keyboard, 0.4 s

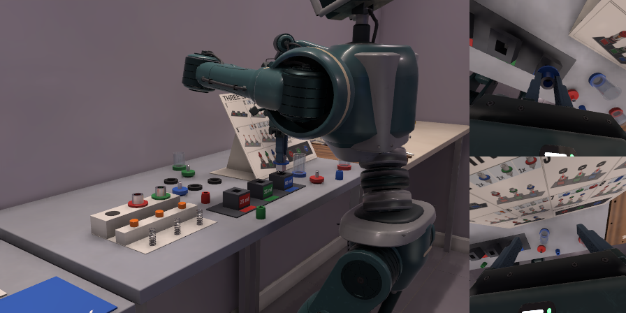R 161 189 1586, 0 100 0, 60 0 80, 110. L 139 307 1354, 0 100 0, 38 0 93, 25. Base. Camera 406, 0 22 98, 100 0 0

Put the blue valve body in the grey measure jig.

L> f10 x25
